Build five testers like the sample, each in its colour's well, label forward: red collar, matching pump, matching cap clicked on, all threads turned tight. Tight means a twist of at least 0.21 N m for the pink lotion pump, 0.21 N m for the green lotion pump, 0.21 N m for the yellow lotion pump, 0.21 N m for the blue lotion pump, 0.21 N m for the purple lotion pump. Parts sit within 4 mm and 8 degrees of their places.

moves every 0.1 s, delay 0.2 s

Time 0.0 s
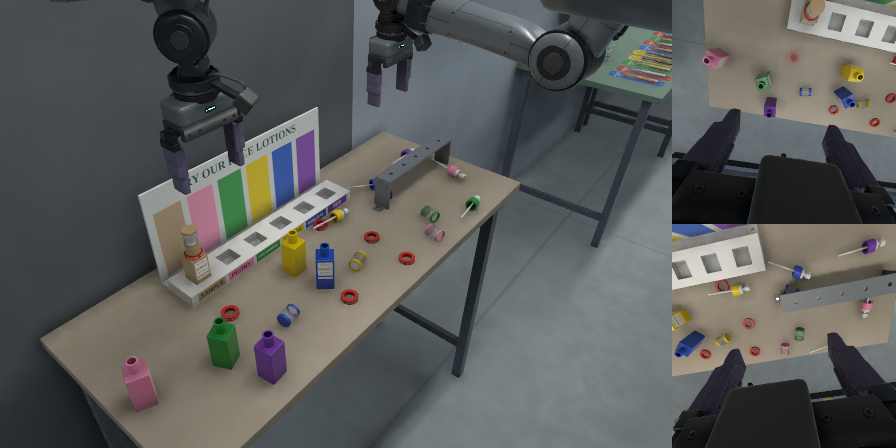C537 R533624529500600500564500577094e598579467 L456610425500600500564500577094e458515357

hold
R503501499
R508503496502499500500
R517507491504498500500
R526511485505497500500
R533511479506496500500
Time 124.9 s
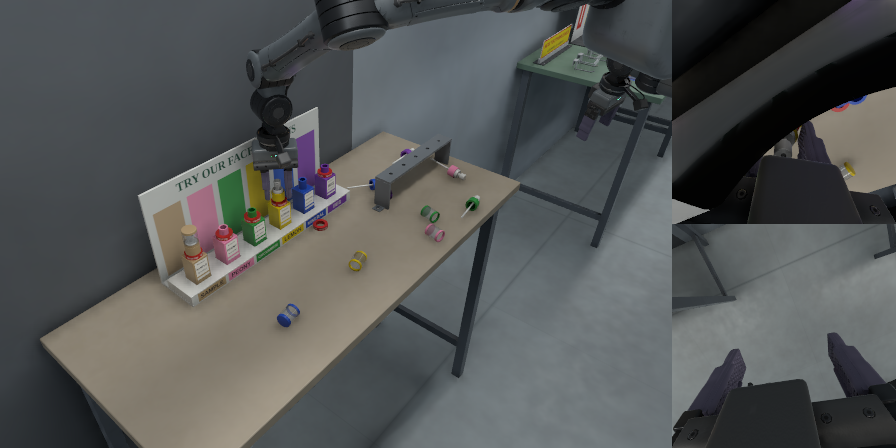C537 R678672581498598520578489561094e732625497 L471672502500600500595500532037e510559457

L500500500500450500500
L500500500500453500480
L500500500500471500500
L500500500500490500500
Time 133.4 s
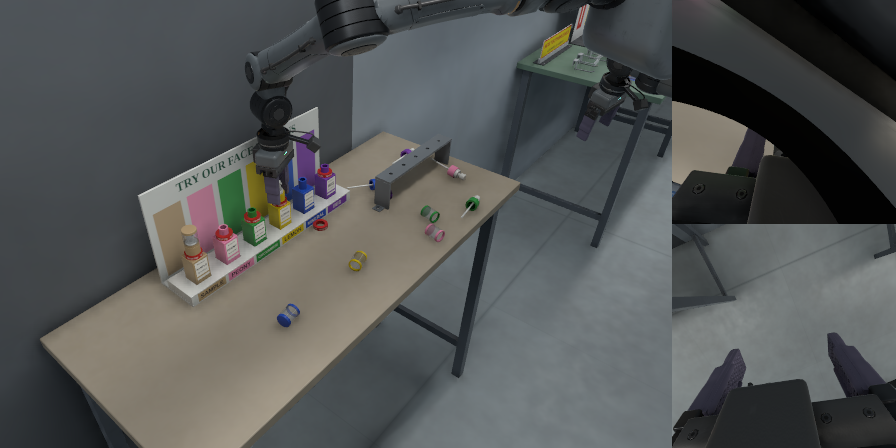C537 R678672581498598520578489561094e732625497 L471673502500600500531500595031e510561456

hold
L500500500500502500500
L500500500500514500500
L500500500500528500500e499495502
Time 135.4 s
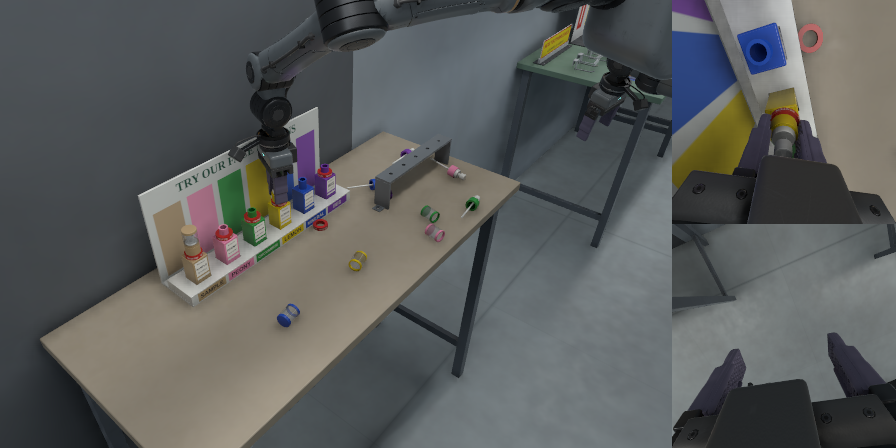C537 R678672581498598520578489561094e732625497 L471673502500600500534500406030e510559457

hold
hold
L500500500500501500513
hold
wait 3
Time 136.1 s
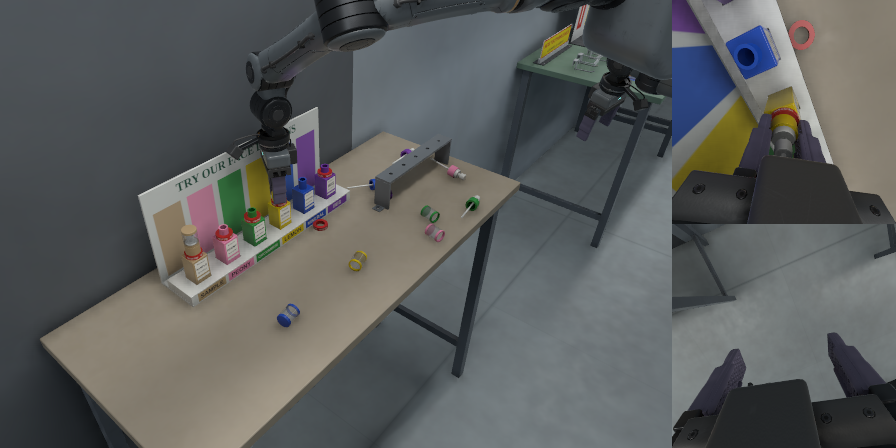C537 R678672581498598520578489561094e732625497 L471673502500600500529500404029e510559457

hold
hold
hold
L500493500
L502485500500498500512
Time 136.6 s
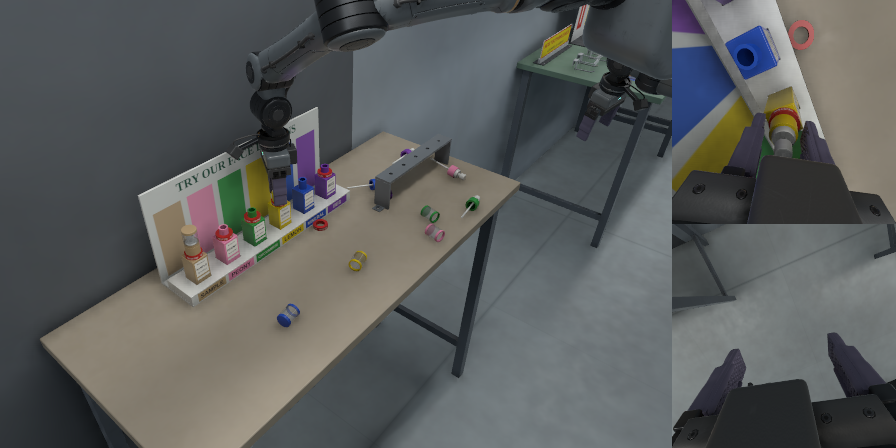C537 R678672581498598520578489561094e732625497 L471673502500600500529500404042e510559457

L508477502500487500500
L517475503500475500500
L524483504500464500500
L527493505500456500500
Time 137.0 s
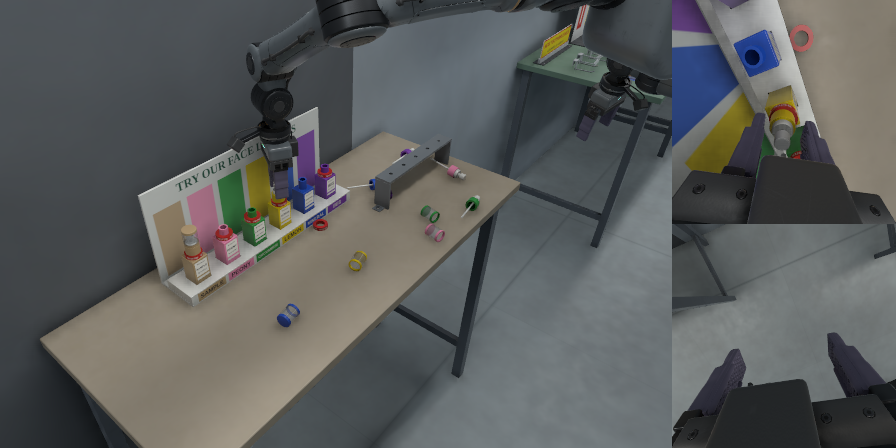C537 R678672581498598520578489561094e732625497 L474666503500600500541500409042e511555452

L528500506500452500500
L527503506500452499500
L525508505500452499500
L523514504500452500500
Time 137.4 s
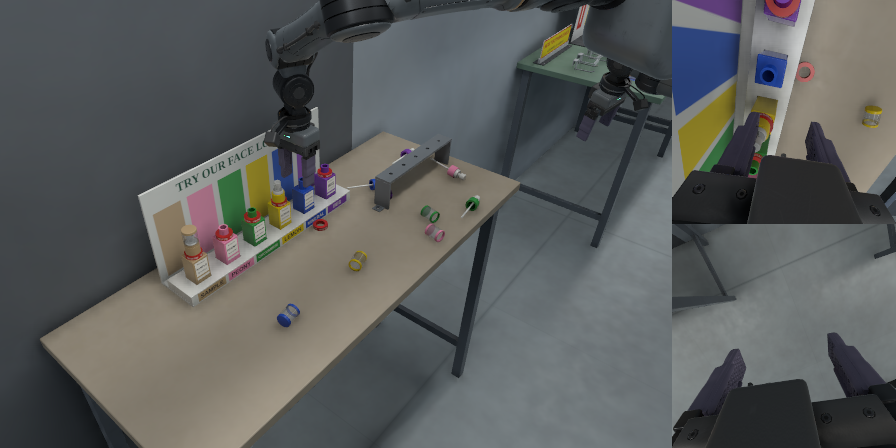C537 R678672581498598520578489561094e732625497 L485663505499600500589501454054e511553449

L517521504500452500500
L510525502500452500500
L505527501500453500500e497509513
L502528500500456500500e498510513
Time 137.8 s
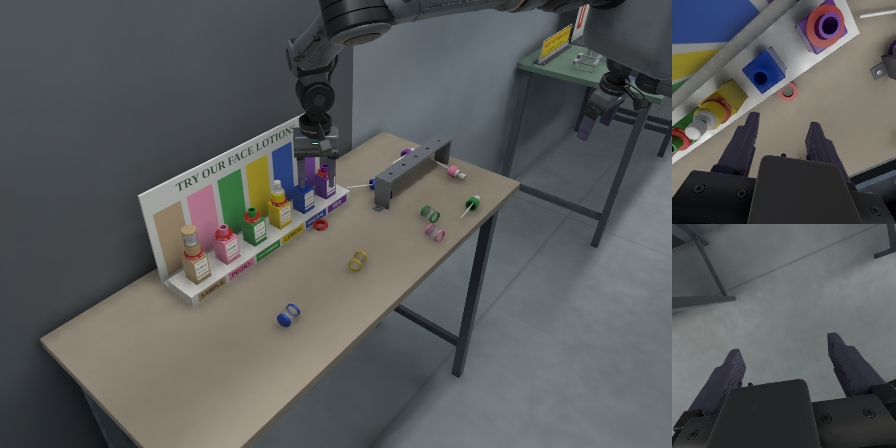C537 R678672581498598520578489561094e732625497 L494670507500600500597500524054e511556451

L500529501501467500500e498512514
L501530499500479500500
L500522500500490500500
L501514500
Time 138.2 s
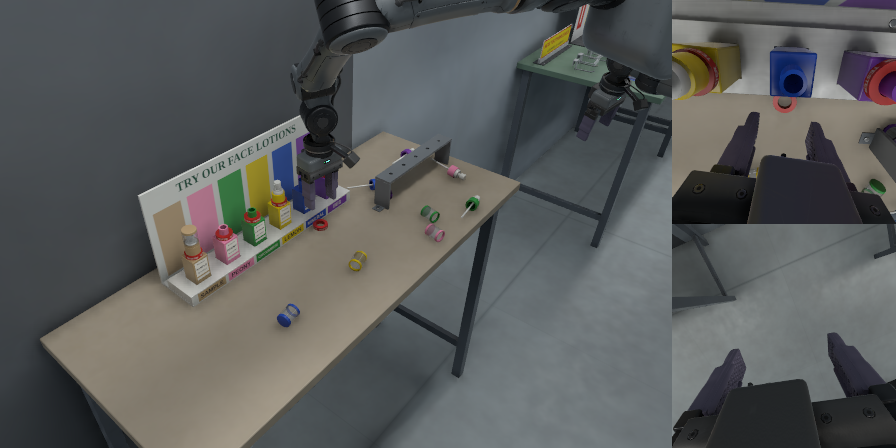C537 R678672581498598520578489561094e732625497 L495683507500600500568500573054e510561457

L500507500
hold
hold
hold
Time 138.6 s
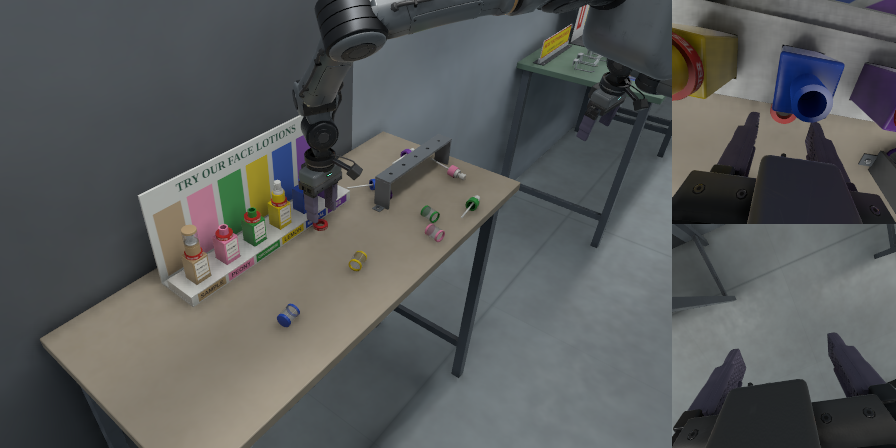C537 R678672581498598520578489561094e732625497 L495689507500600499564500577054e510564459

L500505500
L500511500
L501517500
L500518500501500500470
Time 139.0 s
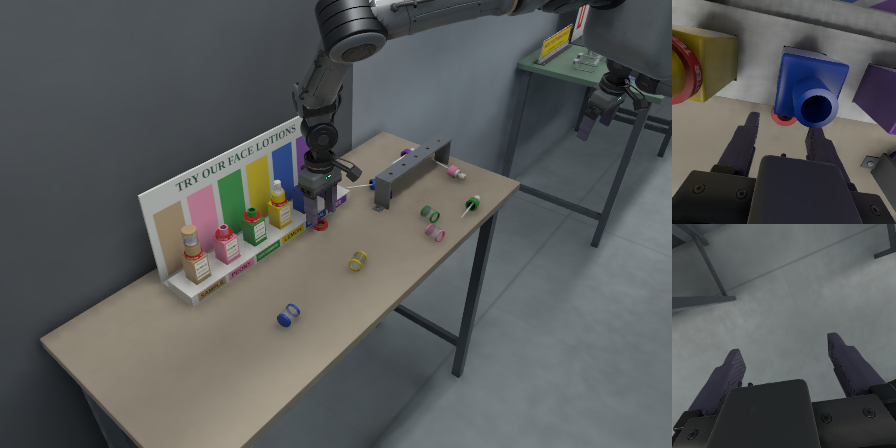C537 R678672581498598520578489561094e732625497 L495691507500600499564500576054e510565460

L500514500
L500509500
hold
hold
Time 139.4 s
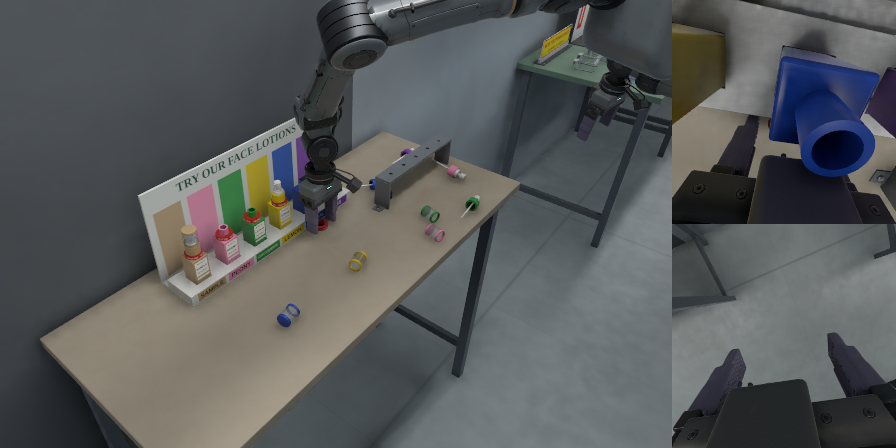C537 R678672581498598520578489561094e732625497 L495697507500600500564500576045e511569463

L500500499500500500487
hold
hold
hold
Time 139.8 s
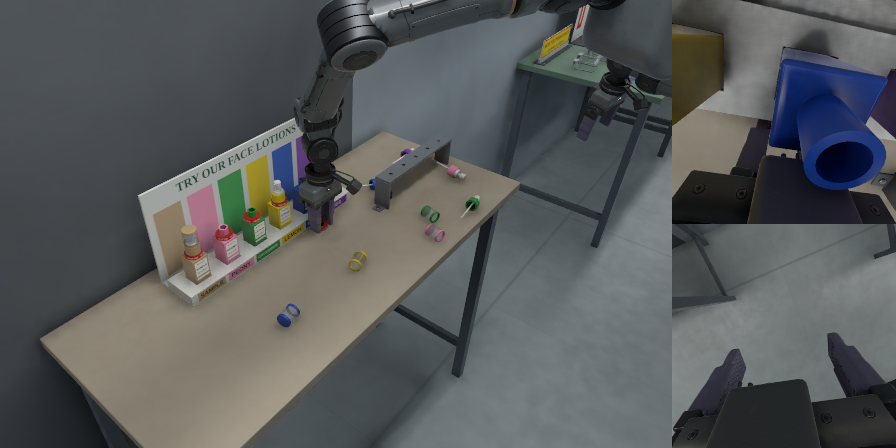C537 R678672581498598520578489561094e732625497 L495697507500600500564500576033e511569463

L500493500
L500484501500501500500
L499472501500506500500
L498461501500513500500
L497454502500520500500
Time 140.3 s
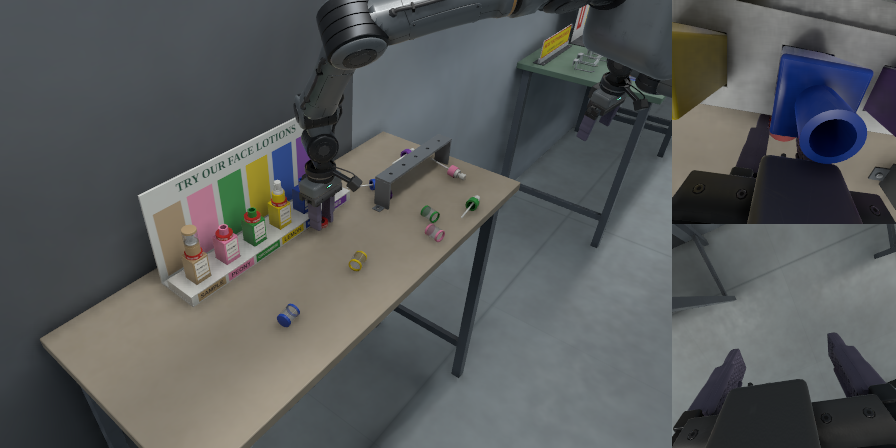C537 R678672581498598520578489561094e732625497 L495693507500600500566500575033e510565460

L495453505500525500500
L489459511499527500500
L482467517499525500500
L479483520500519500500
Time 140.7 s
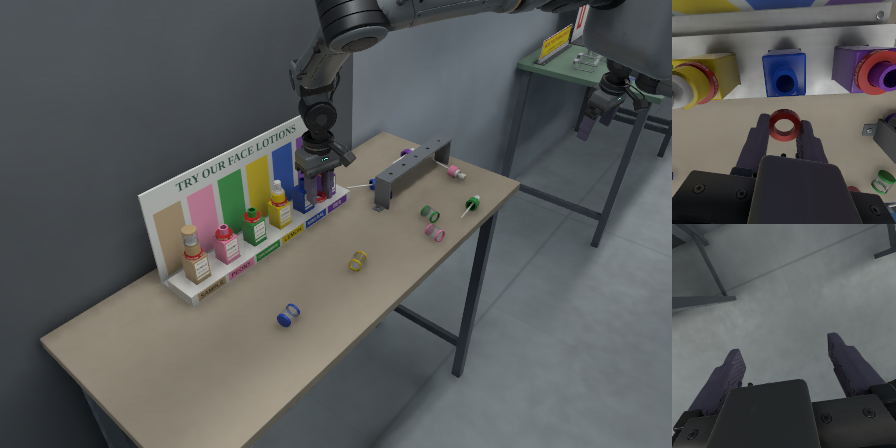C537 R678672581498598520578489561094e732625497 L493673508500600501586500551033e510556453

L479499518500512500500
L488508511500506500500
L496510504
L500507500
